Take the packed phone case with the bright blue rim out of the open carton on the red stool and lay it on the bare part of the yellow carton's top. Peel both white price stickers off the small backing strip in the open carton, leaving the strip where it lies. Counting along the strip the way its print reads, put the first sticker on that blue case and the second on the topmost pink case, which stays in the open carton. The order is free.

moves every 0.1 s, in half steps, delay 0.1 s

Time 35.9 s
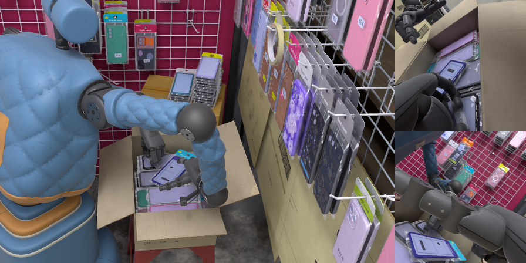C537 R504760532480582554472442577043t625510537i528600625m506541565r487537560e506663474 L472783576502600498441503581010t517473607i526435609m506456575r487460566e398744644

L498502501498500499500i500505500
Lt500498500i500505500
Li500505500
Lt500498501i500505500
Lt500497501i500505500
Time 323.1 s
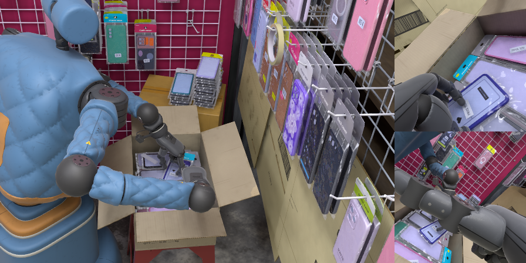C537 R505738492498593538494462592043t625511537i528600625m506541565r487537559e440680440 L490774558491600502403491523017t514472623i526421625m506456573r487459565e420732623

L509482490501512490500i500501500
L511490488501514488500
L509494488501514490500
L507496487500512492500
L506498491500508492500
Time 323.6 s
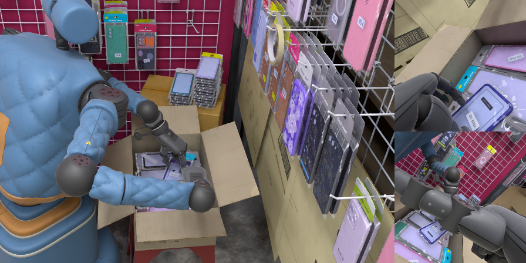C537 R505738492498593538494462592043t625511537i528600625m506541565r487537559e440680440 L493770555500600503406499533017t514472623i526421625m506456573r487459565e421730623

hold
L500498500
hold
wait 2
Lt500504501i500496500m500500504
Lt501515502i501487501m500496521
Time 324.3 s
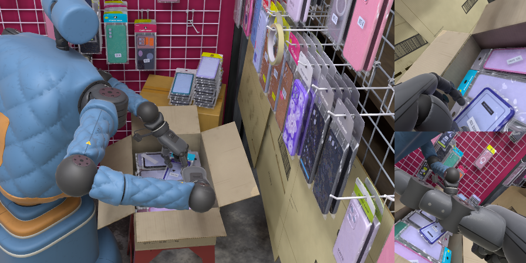C537 R505738492498593538494462592043t625511537i528600625m506541565r487537559e440680440 L494770554503600503407502536017t514472623i526421625m506456573r487459565e421730623

Lt502528502i502481500m500475543r500500501
Lt503531500i502478498m500452545r500500502
Lt502527497m500442529
Lt501516496i501492498m500459510
Lm500480500
